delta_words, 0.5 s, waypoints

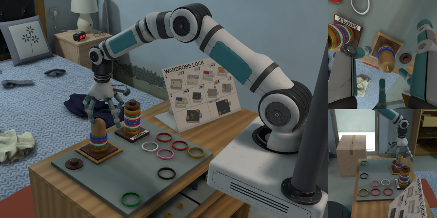R -199 725 1304, 0 100 1, -94 0 -35, 91, tips 0 -54 147, 106 -34 135, 31 43 147, -32 43 147, -108 -35 134. Base. Camera 908, 2 47 88, 100 -5 0

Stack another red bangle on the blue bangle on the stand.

R right 127 up 38 away 57 tipaway 0 open 1i507497495m500501500r500500500l496499496 B500500500
